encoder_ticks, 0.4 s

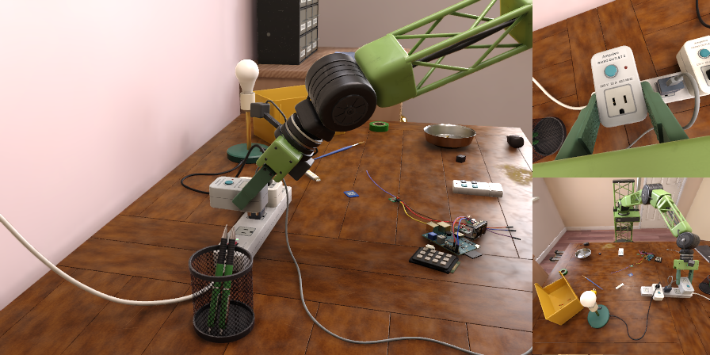R joints -18 67 45 -25 32 38, 1260 324 104, 64 -3 -77, -5 -100 0, 53. Torso joints 576. Base. Camera 1015 1091 453, 24 -90 -37, -97 -26 -2
1848,2811,2565,1763,2411,2475,53,576,0,0,2048

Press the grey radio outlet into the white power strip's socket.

1852,2832,2542,1755,2414,2479,44,576,0,0,2048
